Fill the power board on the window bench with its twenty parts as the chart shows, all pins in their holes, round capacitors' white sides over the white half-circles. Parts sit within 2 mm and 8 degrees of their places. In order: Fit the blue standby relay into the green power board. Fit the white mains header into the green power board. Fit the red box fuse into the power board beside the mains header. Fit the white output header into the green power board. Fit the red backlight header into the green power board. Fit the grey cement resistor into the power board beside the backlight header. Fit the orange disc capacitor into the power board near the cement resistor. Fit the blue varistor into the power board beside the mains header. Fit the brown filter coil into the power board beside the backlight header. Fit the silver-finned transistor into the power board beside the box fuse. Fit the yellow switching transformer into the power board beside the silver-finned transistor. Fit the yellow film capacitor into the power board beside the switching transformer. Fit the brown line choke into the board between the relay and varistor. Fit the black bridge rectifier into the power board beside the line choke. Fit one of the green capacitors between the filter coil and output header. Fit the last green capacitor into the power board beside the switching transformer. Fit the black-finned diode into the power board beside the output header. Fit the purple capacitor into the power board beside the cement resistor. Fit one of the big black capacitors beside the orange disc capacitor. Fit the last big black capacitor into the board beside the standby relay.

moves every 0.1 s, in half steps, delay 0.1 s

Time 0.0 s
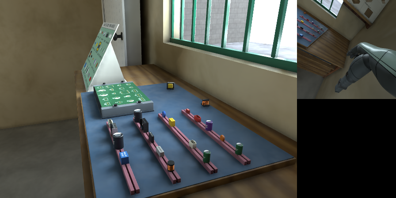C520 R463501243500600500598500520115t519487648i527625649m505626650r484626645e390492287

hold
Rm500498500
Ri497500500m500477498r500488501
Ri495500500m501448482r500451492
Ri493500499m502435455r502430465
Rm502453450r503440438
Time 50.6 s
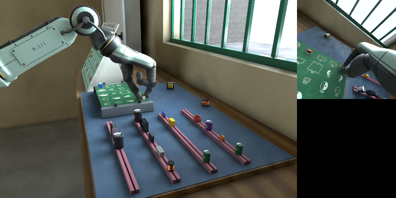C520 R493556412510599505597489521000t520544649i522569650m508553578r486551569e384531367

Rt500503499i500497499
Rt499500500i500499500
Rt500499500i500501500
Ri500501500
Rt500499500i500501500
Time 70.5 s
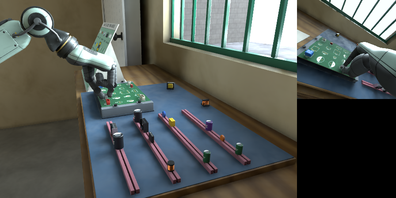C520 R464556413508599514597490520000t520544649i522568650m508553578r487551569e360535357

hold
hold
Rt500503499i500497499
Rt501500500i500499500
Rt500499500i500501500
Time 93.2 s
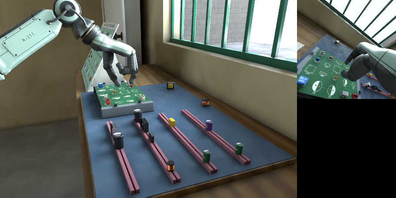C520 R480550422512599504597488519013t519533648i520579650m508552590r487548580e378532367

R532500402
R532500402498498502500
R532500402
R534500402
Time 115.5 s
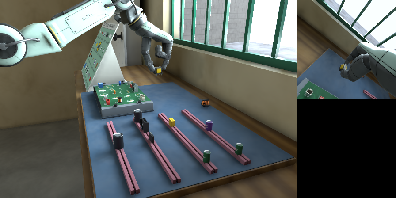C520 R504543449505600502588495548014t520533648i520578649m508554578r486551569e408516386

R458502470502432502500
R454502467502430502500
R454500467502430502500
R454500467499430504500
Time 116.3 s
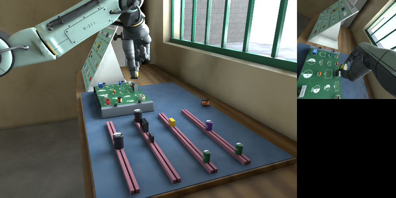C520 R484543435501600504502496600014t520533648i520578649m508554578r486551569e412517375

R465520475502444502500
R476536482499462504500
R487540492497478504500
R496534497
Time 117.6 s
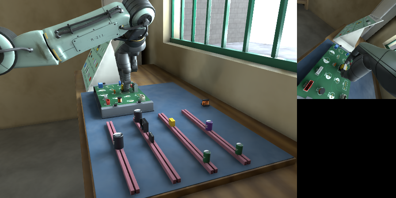C520 R478553432498600504470495595014t520533648i520578649m508554578r486551569e413516374

R500502500
hold
hold
R500502500
R500504500t500504499
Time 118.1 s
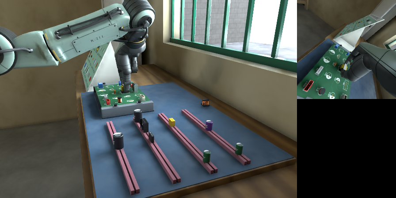C520 R478554432498600504470495595014t520533648i520578649m508554578r486551569e413516374

Rt500501500i500499500
Rt500499500i500501500
hold
Rt500499500i500501500
Rt500499500i500501500
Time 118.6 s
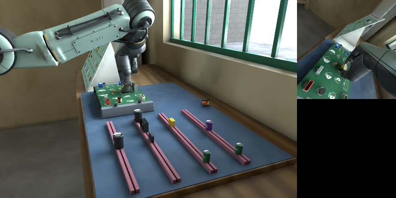C520 R478554432498600504470495595017t520530648i520580650m508554578r486551569e413516374

Rt500498500i500501500
Ri500501500
Ri499502500m500499503r500499504
Rt500499500m500500507r500499506
Ri500502500m500499508r501498508
Ri500501500r501499506
Rm500500503r500499504
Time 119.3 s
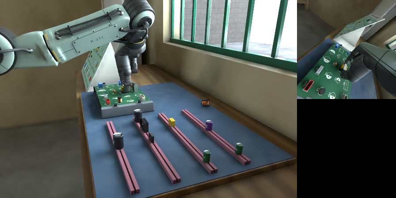C520 R478554432498600504470495595019t519529648i520583650m508552585r486549576e413516374

Rm500500503r500500502
hold
R500496498m500500503r500500501
R503480494500504500500
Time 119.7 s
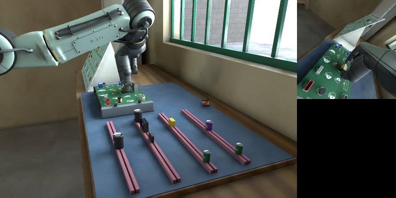C520 R478554432498600504470495595019t519529648i520583650m508552588r487548579e413516374

R510464487500512500500t500501500
R526466461502536500500t500504500i500496500
R544480432502560500500
R552492417502572500500i500496500
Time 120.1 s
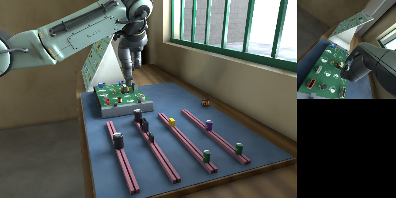C520 R483548424500600505496495600015t520532648i520581650m508552589r486548580e411519369

R557498413502574500500t500499500i500501500
R557500415500576500500t500503499i500497499m500500499r500500499
R554502417500576500500t500499500i500499500m499500500r500500501
R554502417500576498500i500500501r500500501
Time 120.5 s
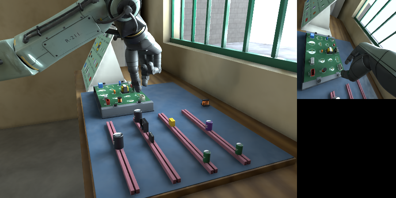C520 R496547405502600506551494586012t520534648i520579649m508552589r486548579e404523362

R557502415500576498500t500501500i500499500m500500499r500500499
R557504415498576498500t500505500i500495499m500500496r500500496
R554510419498574498500t500501501i500498500m500500501r500501500
R546522430499564496500t500499500i500499500m500500502r500500501
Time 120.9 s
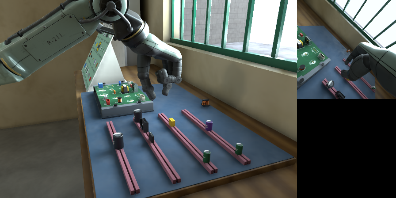C520 R508548387505600505589493545009t520536648i521576649m508552587r486548577e401525359

R536534445499550496500t500503499i500495499m500501500r500501500
R521538467498530498500t500501500i500500501m500501501r500500501
R510534487496514499500t500500501i500501501
R503522496
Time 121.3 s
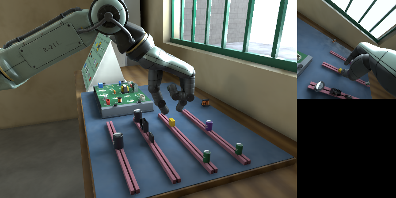C520 R514555378507600503598493521010t520536648i521576651m508553589r486549579e399526359

R500508500498500498500
hold
hold
R498506500500502500500t500501500
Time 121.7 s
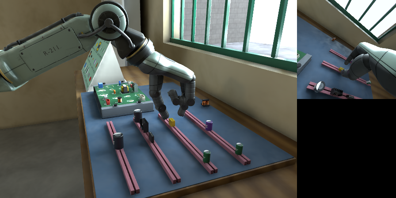C520 R514556378508600503597492521011t519535649i521577651m508553589r486549580e398526359

R498514500500504500500t500502500i500499500
R498518500
R498518500t500503500i500497500
R500514500t500503499i500496499
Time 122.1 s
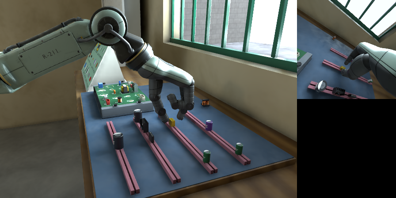C520 R513560378508600502598492519008t520537649i521576651m508553589r486549580e397527359

R500508500t500507498i501492498m500500497r500500497
R500504500t500501500i500498500m500499500r500499500
Rm500500501r500500501
hold
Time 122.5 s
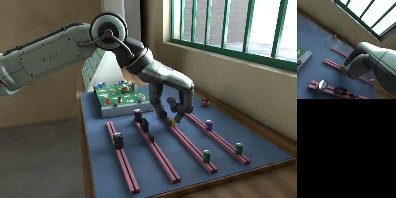C520 R513561378508600502598492519004t520540649i521572650m508552589r486548580e397527359

Rt500501500i500499500
Rt500505500i501495500
Ri501494500
Rt500505500i501494500
Rt500502499i500497499r500500499
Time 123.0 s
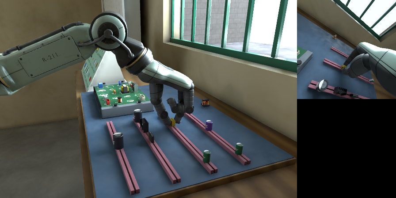C520 R513561378508600502598492519000t520543649i522569651m508553590r486549580e397527359

Rt501506498i501494498m500500497r500500497
Ri501493497m500499496r500500496
Rt500508498i501493498
Rm500500496r500500497
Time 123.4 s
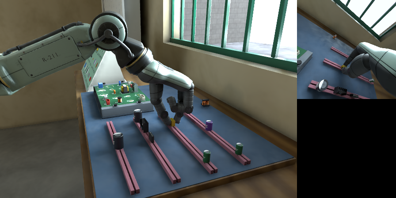C520 R513561378508600502598492519000t520543649i522568650m508552586r486549577e397527359

Rm500500496r500500497
Rt501507498m500500496r500500497
Rm500500496r500500497
Rm500500496r500501497
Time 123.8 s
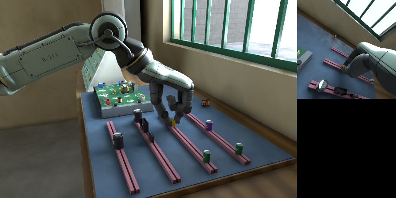C520 R513561378508600502598492519000t519543649i522568651m508552582r487549573e397527359

R500496500
R500478500m500501498r500501498
R497458504
R489442519
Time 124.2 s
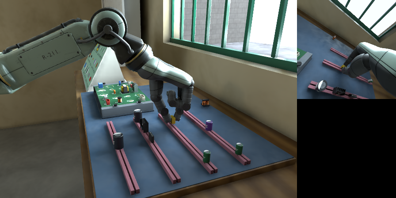C520 R513556378508600503598492519000t520544649i522568651m508553578r486550570e398527359

R479434535
R464446557
R453468576
R447486585502498500500
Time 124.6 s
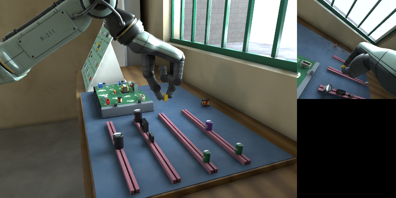C520 R506545390508600502598491519000t520544649i522568651m508554578r486550570e396527363

R447494585
R445502585
R445502585
R445500585502498500500
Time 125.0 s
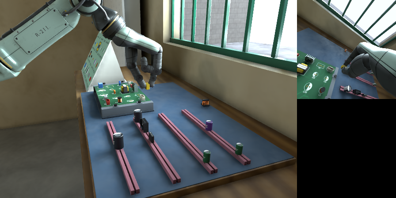C520 R494545409509600503598491520000t520544649i522568651m508554578r486550570e389529368

R447500585
R447500585
R446502583502498500500
R448504583
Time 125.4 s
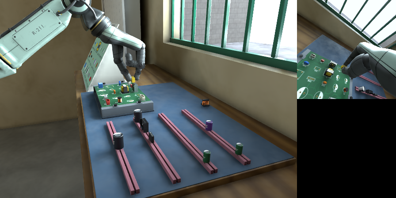C520 R482545428509599504597490520000t520544649i522568651m508554578r486550570e384530373

R451510578
R464524557
R477538535
R490538517
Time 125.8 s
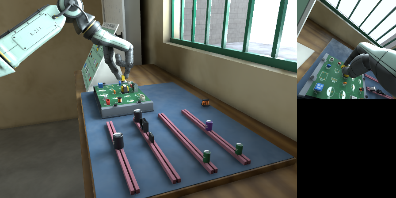C520 R474550441509599504597490521000t520544649i522568651m508554578r486550570e381530376

R497532504
R500518500
hold
hold
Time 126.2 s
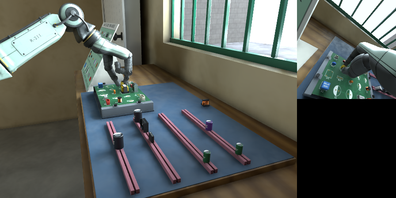C520 R473554442509599505597490521000t520544649i522568651m508554578r486550570e380531375

hold
R500502498
hold
R500504498
R500506500
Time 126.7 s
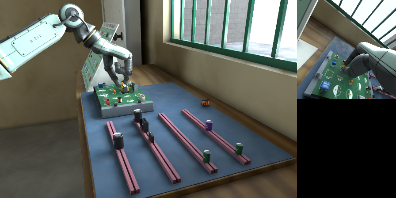C520 R473555441509599505597490521000t520544649i522568651m508554578r486550570e379531374

R500506500
hold
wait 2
R500502500
R500504500t501505499i501494498r500501499
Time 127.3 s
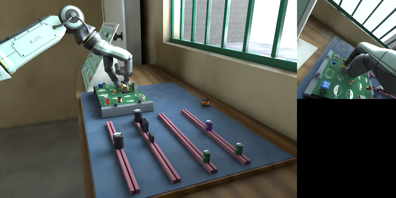C520 R473555441509599505597490521000t520544649i522568651m508554578r486550570e379531374

Rt500502500i500498500r500501500
Rt500499500i500501500r500499500
Rr500499501
Rt500499500i500501500
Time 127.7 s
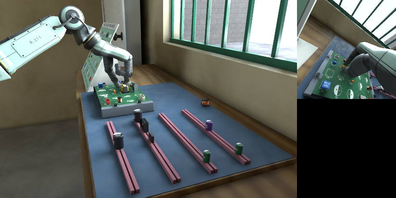C520 R473556441509599505597490521000t520542649i521569651m508554578r486550570e379531374

Rt500499500i500501500
Rt500497500i499503500
Rt500495499i499505499m500500502r500499503
Rm500498505r500499506
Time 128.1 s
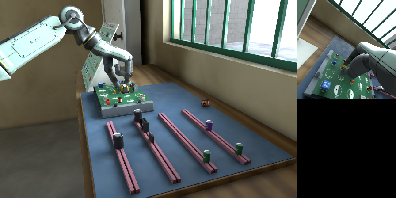C520 R473556441509599505597490521003t519541649i521571651m508554578r486550570e379531374

Rt500498500i500502500m500500504r500499507
Rt500501500m500497505r500500505
Rm500498505r500500503
Rt500501500m500499504r500500502
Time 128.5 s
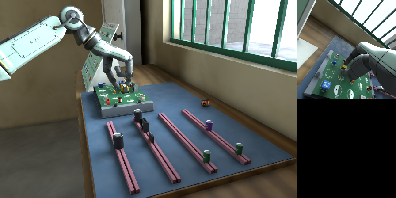C520 R473556441509599505597490521006t519538648i521574651m508551584r487549578e379531374

Rm500500503
Rm500501502
Rm500501502
hold
R500496500m500501501
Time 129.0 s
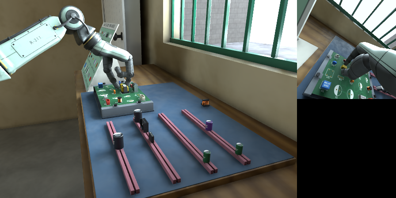C520 R473556441509599505597490521005t519538648i521574651m508552589r487549579e379531374

R502478498
R511460495t500499500i499501499
R538456485t500495500i499505499
R568462473500502500500t500492500i499508499
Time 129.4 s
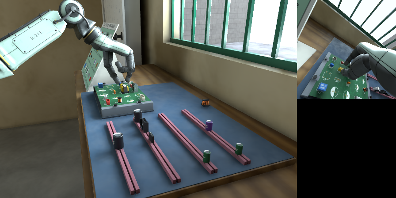C520 R477549440509599505597490521007t519537648i521575650m508552589r487549579e383529376

R590478466498504502500t500492500i499509500
R598490463498504502500
R600496462500504502500
R598498461500504502500
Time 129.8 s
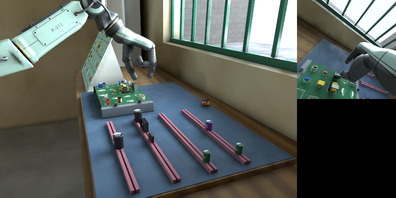C520 R498546432507600504598492518019t519530648i520583650m508552589r487549579e397524379

R598498461498504500500
R600500462498504500500
R600500462498504500500
R598500461498504500500
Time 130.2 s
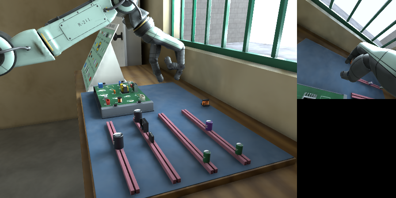C520 R520546424505600502599494516019t519529648i520583650m508552589r487549579e412516380

R596506461500504498500
R592512465500504498500
R575528470498504500500
R555538480
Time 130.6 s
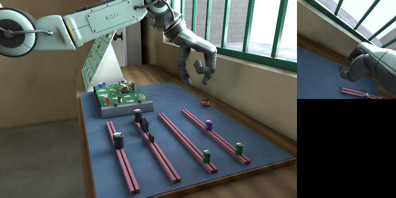C520 R539549416504600501599496513019t519529648i520583650m508552589r487549579e427504379

R530542490
R510534497
R500520500
hold
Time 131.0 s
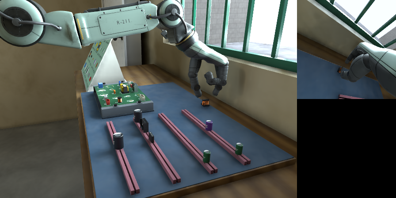C520 R543556414505600501599495513019t519529648i520583650m508552589r487549579e429502379

hold
R498508500500504498500i500499500
R498516500500506500500t501503500i500498500
R498518500500504500500t501506499i501495499m500500497r500500497
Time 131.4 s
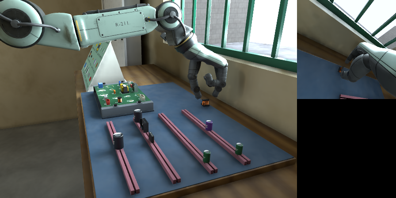C520 R543558414505600501599495510019t519530648i520583650m508552589r487549579e429502379

R500516500t500502500i500499500m499500500r500500501
R498516500t500499500i500501500m500500501r500500501
R500510500t500501500i500499500m500500501r500500501
Rt500499500i500501500m500500501r500500501
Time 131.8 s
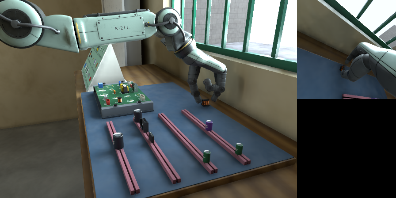C520 R543561414505600501599495510016t520532648i521582650m508552589r487549580e429502379

Rt500502501i500497501
Rt500502500i500499500m500500499r500500499
Rt500500501i499500500m500501500r500500499
Rt500502500i500498500r500500499
Rt500504500i500496500r500500501
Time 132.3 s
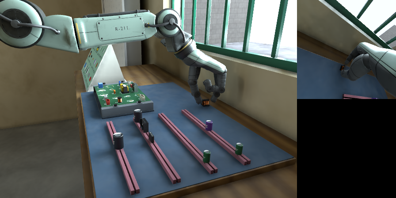C520 R543561414506600501599494510014t520533649i520580650m508552589r487548579e429502379

Rt500506500
Ri501495500
Ri500496500
Rt500502499i500498499r500500499
